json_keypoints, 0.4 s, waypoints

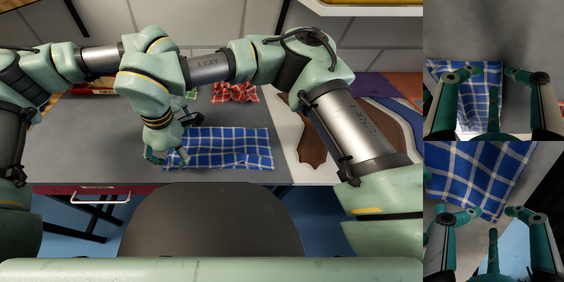R 344 111 826, 3 0 -100, -100 9 -2, 48, tips 0 -32 146, 28 16 146, -28 15 146. L 469 119 820, 0 0 -100, 88 48 0, 44, tips 0 30 146, 26 -15 147, -26 -15 147. Base. Head 0 52. Camera 101 1 1207, 62 0 -79, 0 -100 0
{"right": {"points": [340.9, 110.9, 945.7, 377.5, 108.1, 826.6, 310.3, 114.4, 824.9], "thumb": [0.0, -32.0, 146.2], "index": [27.5, 15.6, 146.4], "middle": [-27.6, 15.4, 146.2]}, "left": {"points": [468.4, 118.5, 940.1, 496.7, 134.0, 820.2, 440.5, 103.0, 820.0], "thumb": [0.0, 30.3, 146.4], "index": [26.3, -15.2, 146.7], "middle": [-25.7, -14.7, 146.8]}, "base": [0.0, 0.0, 0.000], "head": [-0.001, 0.899]}

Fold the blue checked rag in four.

{"right": {"points": [345.4, 117.0, 917.3, 379.5, 114.9, 797.4, 311.9, 119.9, 797.3], "thumb": [0.0, -31.4, 145.7], "index": [28.3, 16.2, 146.9], "middle": [-27.5, 15.8, 146.4]}, "left": {"points": [467.7, 116.3, 916.7, 496.3, 132.0, 796.7, 439.5, 100.6, 796.6], "thumb": [0.0, 30.2, 146.4], "index": [26.7, -16.0, 146.7], "middle": [-26.4, -15.1, 146.5]}, "base": [-0.2, 0.7, 0.000]}
